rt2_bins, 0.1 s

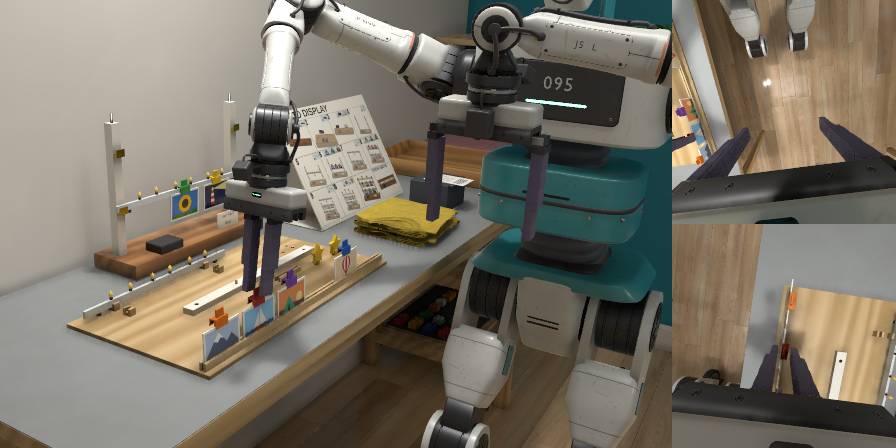R 494 -349 96, 15 1 -99, 2 -100 -1, 23. L 440 -5 262, 0 0 -100, 0 100 0, 128. Base. Camera 1376 334 574, -81 -49 -31, -53 85 3

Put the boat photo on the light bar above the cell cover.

0 128 128 128 128 128 128 255 128 128 128 128 128 128 0 128 128 128
